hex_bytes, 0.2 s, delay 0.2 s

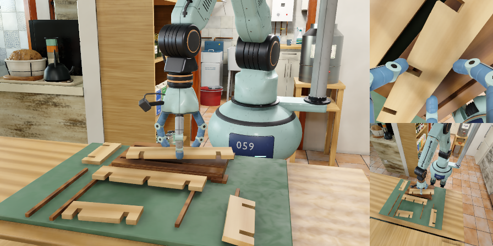R -10 291 808, 0 100 0, 3 0 100, 67, tips 0 -43 146, 35 21 146, -35 21 146. Base. Camera 358, 0 27 96, 100 0 0

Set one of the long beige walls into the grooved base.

81580580181080182EA1C8008008008008008007F37F8805800800800
